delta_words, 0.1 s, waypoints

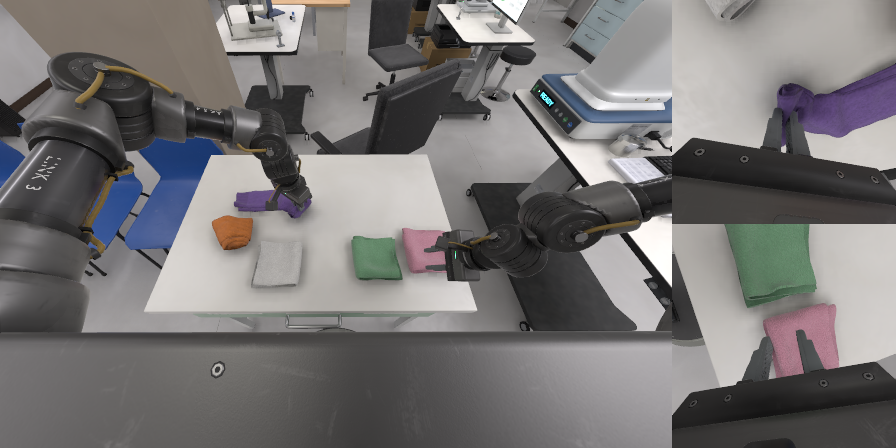R 250 551 239, -31 90 31, 0 -33 94, 34. L -120 580 436, 8 99 12, -78 -1 63, 8. Base. Camera 1434, 0 85 53, 100 0 0

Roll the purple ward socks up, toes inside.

R left 1 down 1 tipaway 0 L left 8 up 6 away 8 tipnear 5 ccw 2 tipright 6 close 3
